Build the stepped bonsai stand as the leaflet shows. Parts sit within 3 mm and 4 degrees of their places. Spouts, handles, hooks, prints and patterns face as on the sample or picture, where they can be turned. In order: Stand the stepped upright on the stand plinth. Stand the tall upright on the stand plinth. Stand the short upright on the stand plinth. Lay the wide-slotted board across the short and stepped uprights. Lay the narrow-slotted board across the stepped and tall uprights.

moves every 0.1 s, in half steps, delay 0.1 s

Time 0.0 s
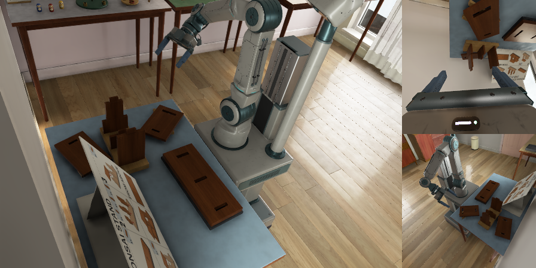C543 R491673534449562441575499434110e566601501

hold
E494500
E479500
E456501
E429501
E402501
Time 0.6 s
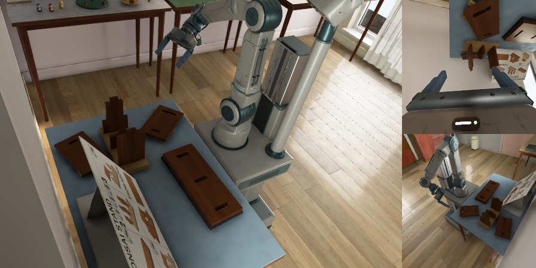C543 R491673534449562440575499434110e566601501

E376501
E354502
E336502
E323503
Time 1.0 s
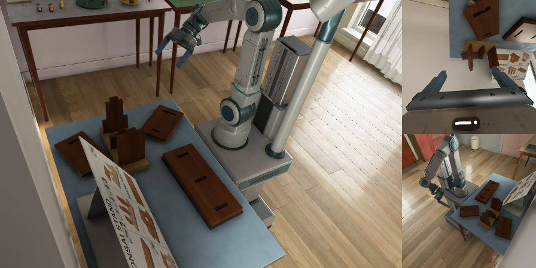C543 R491673534449562440575499434110e566601501

E315503
E311503
E314502
E321502
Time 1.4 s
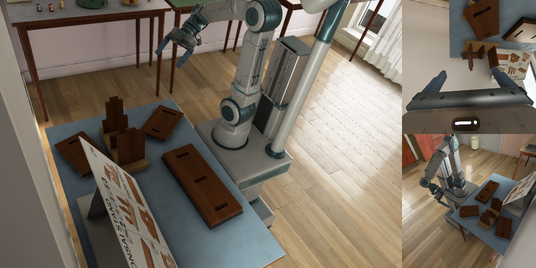C543 R491673534449562440575499434110e566601501

E334502
E351502
E372502
E397501
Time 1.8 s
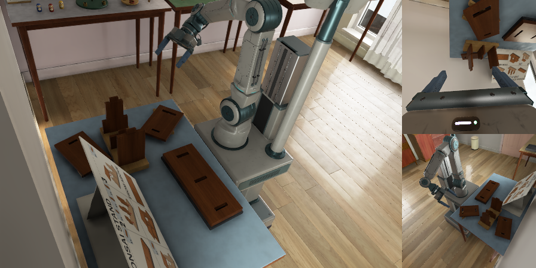C543 R491673534449562440575499434110e566601501

E425501
E454501
hold
hold
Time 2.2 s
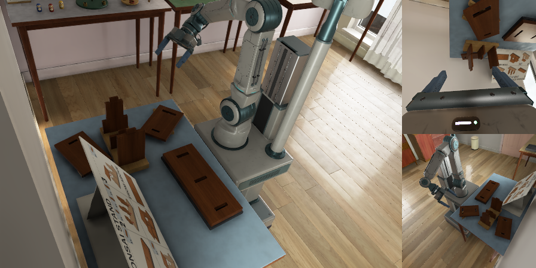C543 R491673534449562440575499434110e566601501

hold
hold
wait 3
B499500504
B497500510
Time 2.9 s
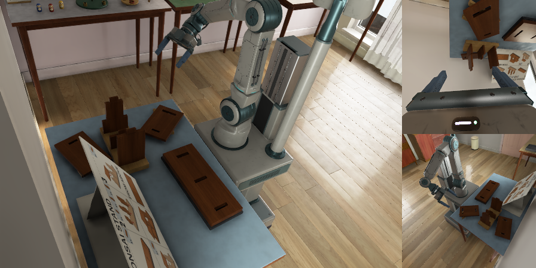C543 R491673534449562440575499434110e566601501

B495500520
B493500529
B491500538
R499500498 B489500546
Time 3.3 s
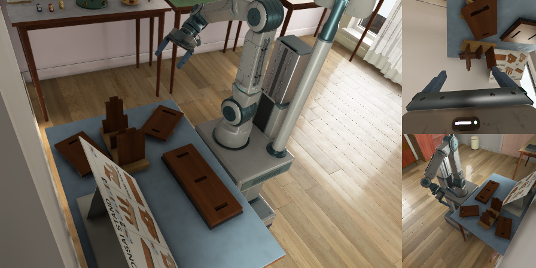C543 R491673531451562438578499437110e568601501

B488499554
B486499560
B484499566
B482499571
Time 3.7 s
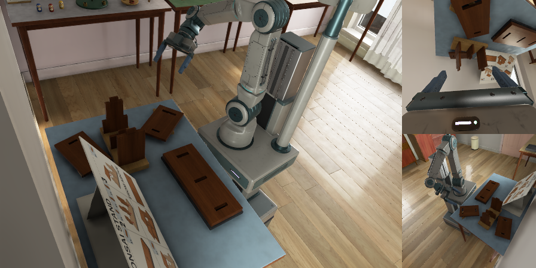C543 R492673520461562432586499449110e573601502

B481499578
B480498582
B480498586
B479498588
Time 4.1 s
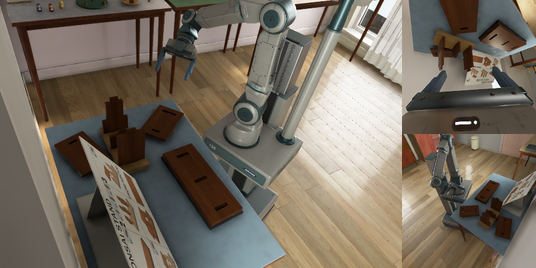C543 R497673506476562425595499468110e580601506

R500500498 B479498589
B478498590
B478498591
B478498590
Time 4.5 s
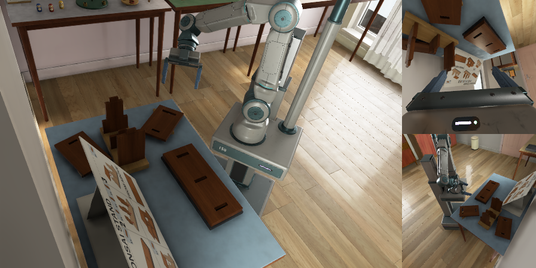C543 R507673491495562422600499492110e587601511

B479498588
B479498585
B480498582
B481498577
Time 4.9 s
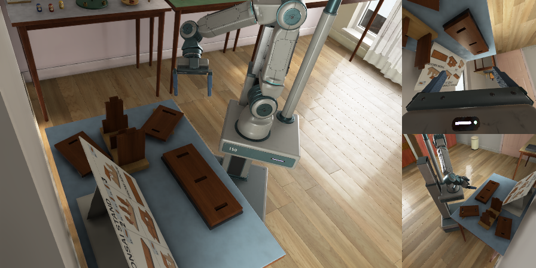C543 R520673479514562423599499517110e593601518

B483498572
R500500500 B484498566
R499500502 B485498560
B486499554
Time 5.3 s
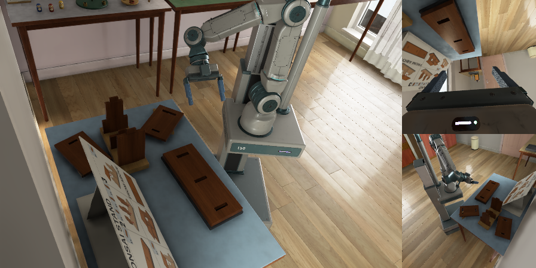C543 R533673472530562427593499537110e596601525

B489499546
B491499538
B493499531
B495499523
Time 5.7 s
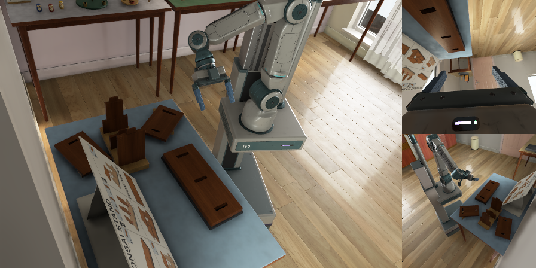C543 R542673469539562432587499549110e597601529

R499500501 B497499514
hold
B498499496
B497499487
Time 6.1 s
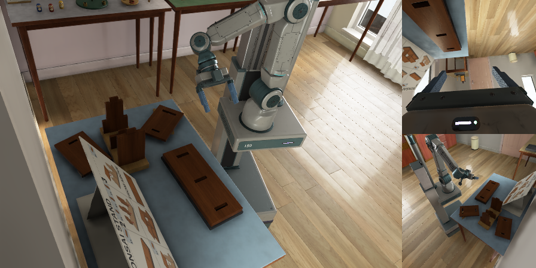C543 R545673468542562434585499553110e597601531

B495499477
R499500501 B493499467
B491500459
B489500451
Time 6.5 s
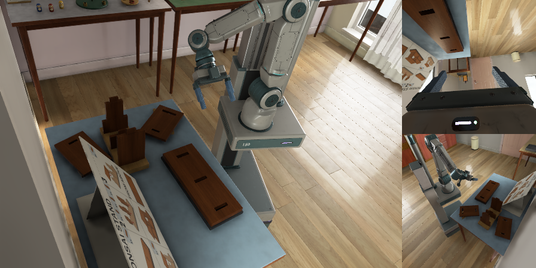C543 R541673472539562432587499549110e596601533

B487500443
B485500436
R499498502 B484500428
B482501421
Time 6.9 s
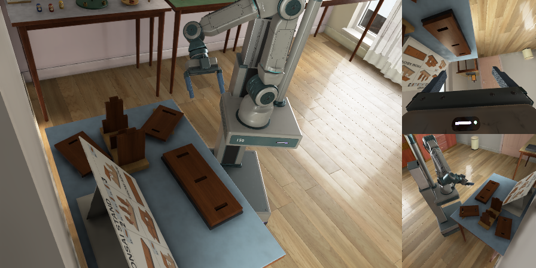C543 R530673485529562427593499536110e594601537

B481501415
B480501411
B480501407
B479502404
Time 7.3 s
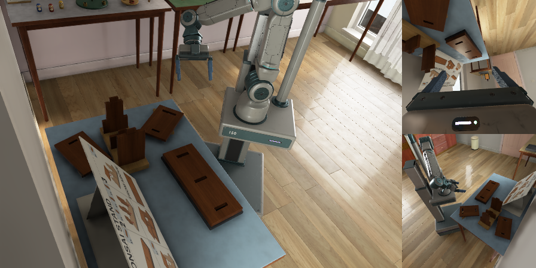C543 R518673508513562423599499516110e591601545

R499500502 B478502402
B478502401
B478502402
B478502402
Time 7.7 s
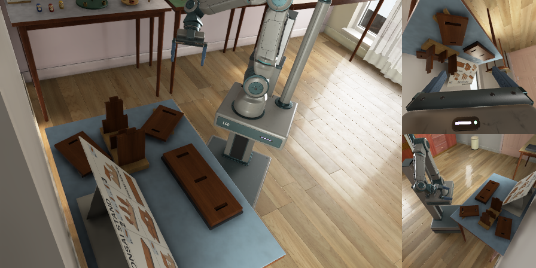C543 R510673536494562422600499491110e590601554

B478502405
B479502408
R500500498 B480502411
B481502416
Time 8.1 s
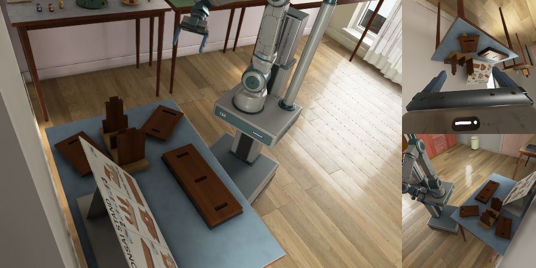C543 R510673566475562426594499467110e592601564

B482502422
B483502429
B484501436
B486501443
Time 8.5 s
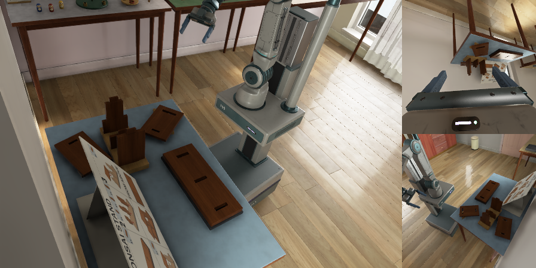C543 R515673591460562433585499448110e595601571

B488501451
R499500498 B491501459
B493501468
B495501477
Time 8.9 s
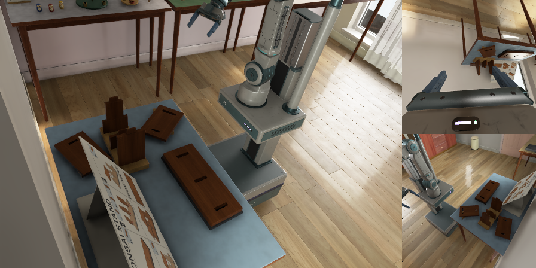C543 R522673607450562439577499436110e598601576

R499500498 B496501486
R499500498
hold
hold
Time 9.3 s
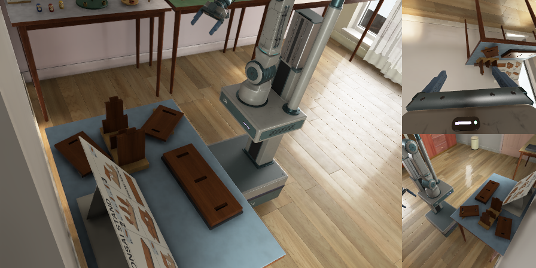C543 R525673611447562442574499432110e599601577

hold
hold
B500500500 E502499
E511499
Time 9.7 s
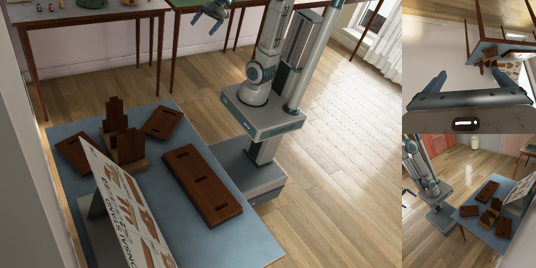C543 R524673611448562441574499432110e599601577

E528498
E551497
E577495
E602493
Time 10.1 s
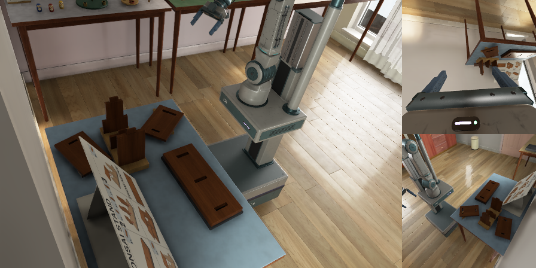C543 R525673611448562441574499432110e599601577

E625491
E645490
E662489
E676488
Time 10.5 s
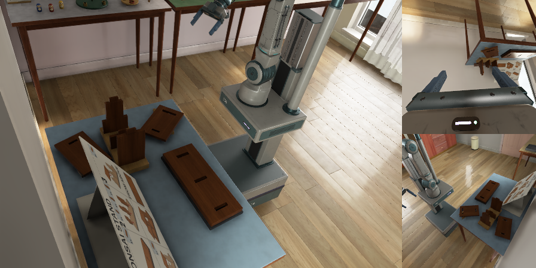C543 R525673611448562441574499432110e599601577

E686487
E692486
E695486
E693487
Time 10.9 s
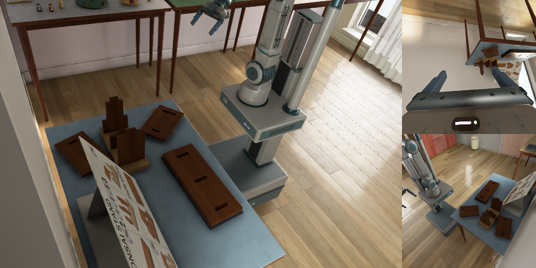C543 R525673611448562441574499432110e599601577

E687487
E677488
E663489
E646490
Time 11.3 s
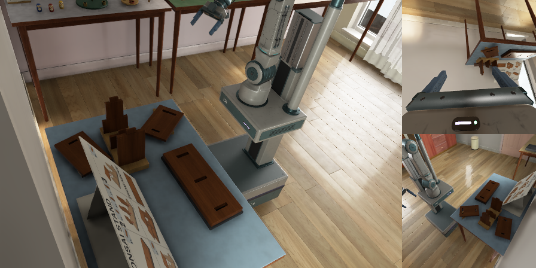C543 R525673611448562441574499432110e599601577

E626491
E603493
E578495
E552497
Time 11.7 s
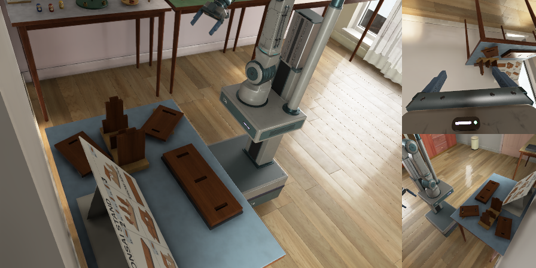C543 R525673611448562441574499432110e599601577

hold
hold
hold
hold
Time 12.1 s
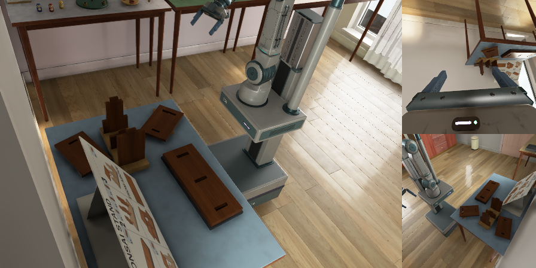C543 R525673611448562441574499432110e599601577

hold
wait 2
R493500497504494501460
R484502495512488502460
R466506488522474502460
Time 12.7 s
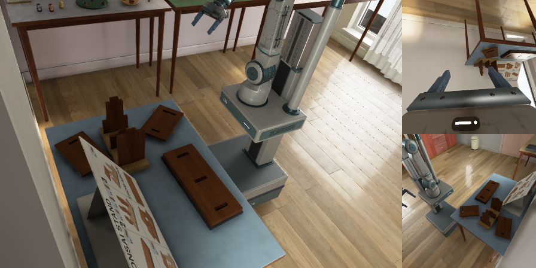C543 R524673611449563441575500434077e599601577

R453508482532464502475
R436510474539452506500
R427510467544444509500
R420512462544440512500
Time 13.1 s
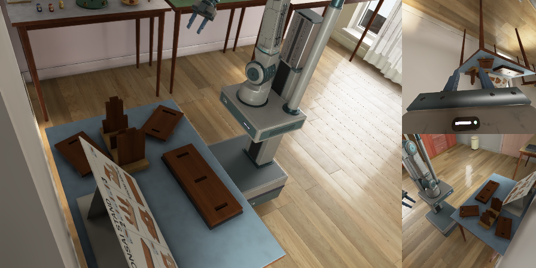C543 R514675607462574445590515459045e596601580

R417510456544440515500
R416508448543440517500
R412506440542440518500
R411506431539440521500
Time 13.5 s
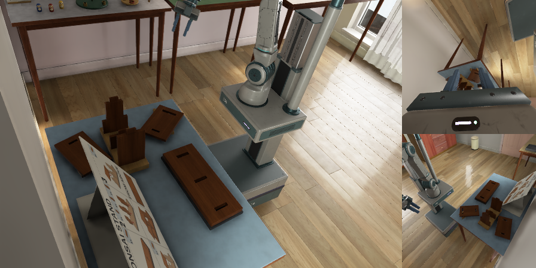C543 R497677597476587456595530506045e587602582

R412504424538440523500
R417502415535440523500
R419500406532440523500
R422498399531442525500
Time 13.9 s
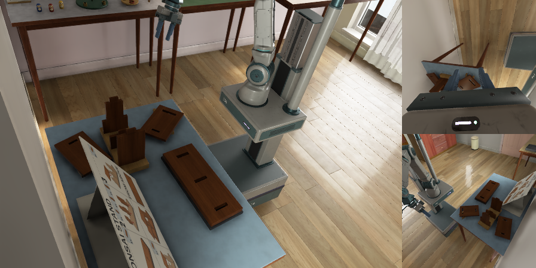C543 R479678582478593470578535552045e578603583

R427494393528444525500
R434494388526444526500
R441494386524446527500
R449492382523448526500
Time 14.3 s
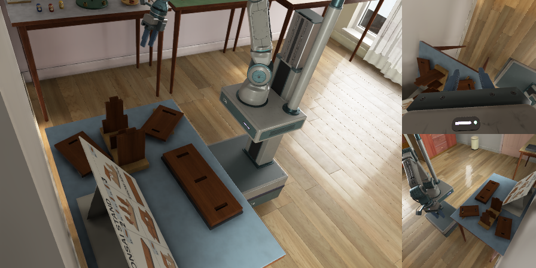C543 R465677560472594478544533584045e569605580

R455490377521450525500e465514480
R462490375520452526500e466514478
R469492373517452527500
R477490369517452527500
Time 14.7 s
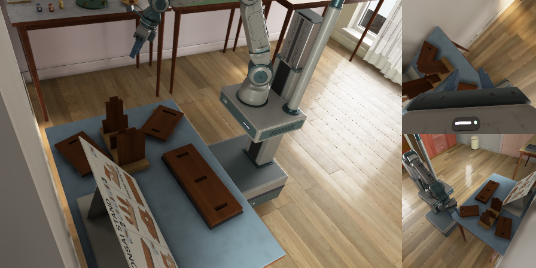C543 R456676536463591481507524597045e562608575

R483490368516454525500
R490490369514456527500
R497492369513458526500
R502492379511462524500
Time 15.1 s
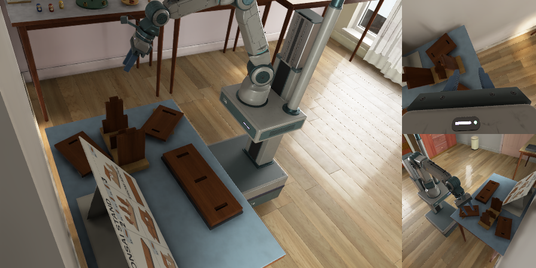C543 R453674509454586477472511595045e556611568

R504494396509468520500
R506494425506478515500
R505498453504486508500
R501498480502492504500
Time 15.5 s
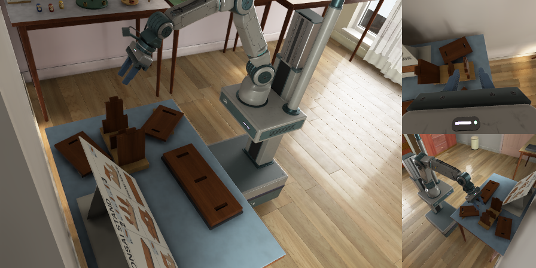C543 R454673490449581472453501588045e554614561

R499498494
hold
hold
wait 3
R498506499
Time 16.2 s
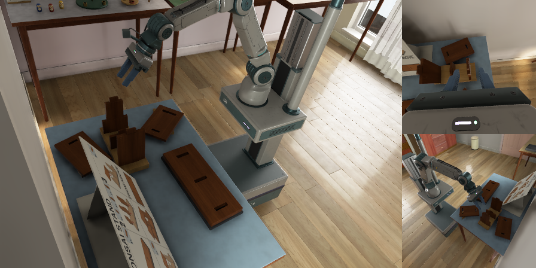C543 R454673489449581471451500587045e553614560

R494514495
R488528490501500498500
R481538485
R477548481501498498500
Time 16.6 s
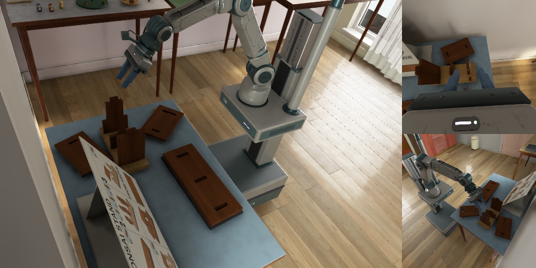C543 R453675488449581472451500587045e551615559

R475550480501498498500
R474546484
R478540485
R482530491
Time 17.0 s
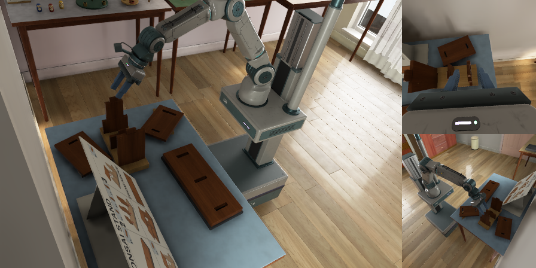C543 R448685484450582472450499587045e545620555

R486522492
R491514495
R495508496
hold
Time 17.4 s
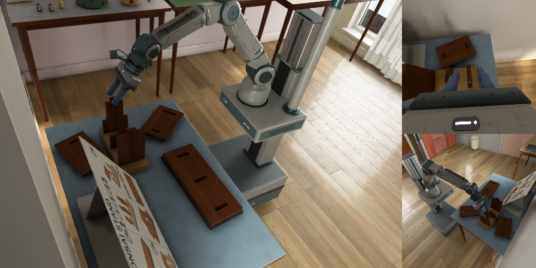C543 R445690482450582472450499587045e542623553

hold
hold
R500500500500500500460
R500500500500500500460
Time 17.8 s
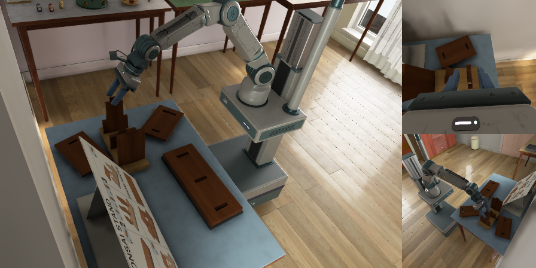C543 R445691482450582472450499587045e542623553

R500500500500500500461
hold
hold
R500496500
R500490500
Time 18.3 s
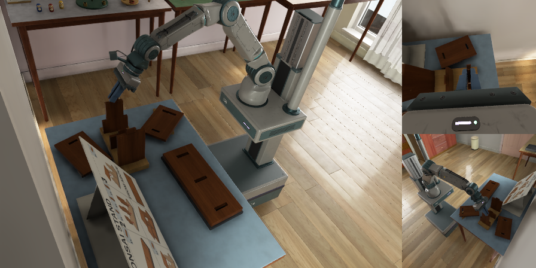C543 R445691482450582472450499587007e542623553

R500478500
R503468503
R513456506
R530448511
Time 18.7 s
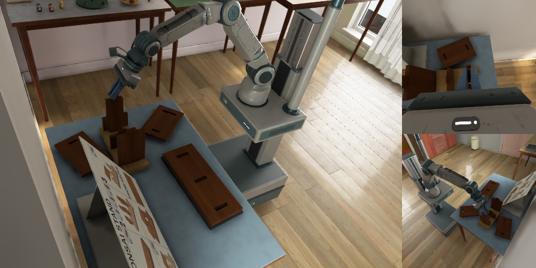C543 R445686482450582472450499587007e542623553

R559442516
R585444519500498500500
R609450511
R625460498500498500500
